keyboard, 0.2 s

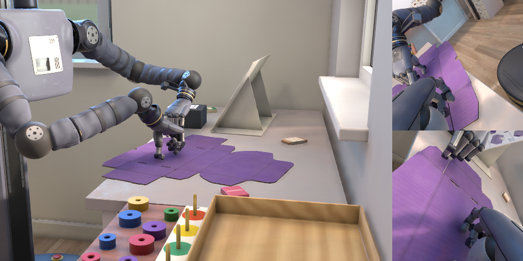R -79 436 1439, 15 98 -10, 60 -1 80, 31, tips 15 15 107, 16 79 108, 6 43 74, -10 40 66, -21 39 60. L -83 424 1661, -4 100 -7, 45 8 89, 31, tips 16 -15 108, 16 -79 108, 6 -43 74, -10 -40 66, -22 -39 60. Base. Camera 436, 0 24 97, 100 0 0

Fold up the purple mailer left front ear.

R> f2 L> f3
